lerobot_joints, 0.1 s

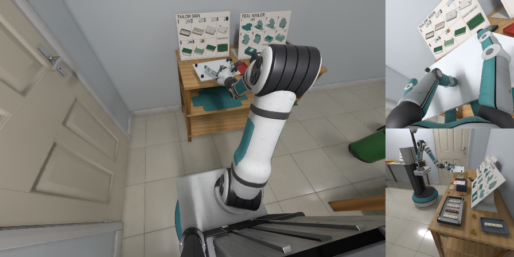R joints 21 22 117 145 48 22, 744 -146 899, 99 8 -11, -11 0 -99, 33, tips 0 14 128, 86 -28 146, 14 26 156, -12 27 156, -85 -28 147. Torso joints 429. Base. Head -11 55. Camera 13 171 1364, 56 -11 -82, -20 -98 0
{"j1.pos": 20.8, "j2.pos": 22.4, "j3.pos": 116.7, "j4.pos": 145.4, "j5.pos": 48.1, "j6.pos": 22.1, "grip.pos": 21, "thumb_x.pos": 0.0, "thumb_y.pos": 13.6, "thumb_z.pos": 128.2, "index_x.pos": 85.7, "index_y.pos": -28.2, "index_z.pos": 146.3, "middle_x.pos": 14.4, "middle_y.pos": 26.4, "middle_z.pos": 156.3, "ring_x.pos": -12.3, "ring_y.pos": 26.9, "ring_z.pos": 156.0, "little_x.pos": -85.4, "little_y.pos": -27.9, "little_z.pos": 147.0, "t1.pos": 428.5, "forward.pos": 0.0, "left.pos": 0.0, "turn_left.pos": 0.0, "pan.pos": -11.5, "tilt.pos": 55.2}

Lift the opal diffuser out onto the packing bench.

{"j1.pos": 16.4, "j2.pos": 21.6, "j3.pos": 121.5, "j4.pos": 150.3, "j5.pos": 51.2, "j6.pos": 17.9, "grip.pos": 11, "thumb_x.pos": 0.0, "thumb_y.pos": 19.7, "thumb_z.pos": 121.1, "index_x.pos": 85.7, "index_y.pos": -28.2, "index_z.pos": 146.2, "middle_x.pos": 12.7, "middle_y.pos": 17.8, "middle_z.pos": 154.5, "ring_x.pos": -11.8, "ring_y.pos": 20.5, "ring_z.pos": 154.6, "little_x.pos": -85.7, "little_y.pos": -28.3, "little_z.pos": 146.2, "t1.pos": 428.7, "forward.pos": 0.0, "left.pos": 0.0, "turn_left.pos": 0.0, "pan.pos": -11.5, "tilt.pos": 55.2}
